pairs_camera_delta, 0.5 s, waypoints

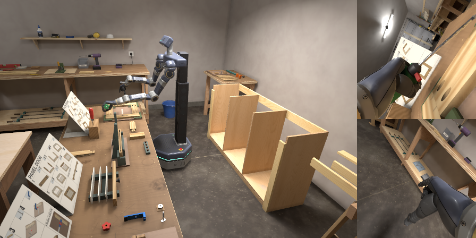R -695 -320 2734, -13 90 41, -74 -37 57, 72, tips 15 -12 123, 15 105 124, 6 43 74, -10 40 66, -21 39 60. L -714 -80 2112, -54 84 -8, 83 55 13, 0, tips 17 -36 120, 20 -50 122, 5 -43 120, -12 -46 120, -30 -55 110. Base. Camera 924, 3 -91 -42

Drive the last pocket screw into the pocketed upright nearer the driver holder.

R: position x=+0 y=+0 z=+0 grip=+1 thumb thumb_x=+0 thumb_y=+0 thumb_z=+0 index index_x=-1 index_y=+0 index_z=+0 middle middle_x=+0 middle_y=+0 middle_z=+0 ring ring_x=+0 ring_y=+0 ring_z=+0 little little_x=+1 little_y=-1 little_z=-1 | L: position x=+1 y=+1 z=+1 rotation rx=-0.1 ry=+0.2 rz=-0.1 thumb thumb_x=+0 thumb_y=-23 thumb_z=-9 index index_x=-1 index_y=+17 index_z=-8 middle middle_x=+0 middle_y=+0 middle_z=+0 ring ring_x=+0 ring_y=+1 ring_z=+0 little little_x=+2 little_y=+4 little_z=-1 | base forward=+0 left=+0 turn_left=+0.0
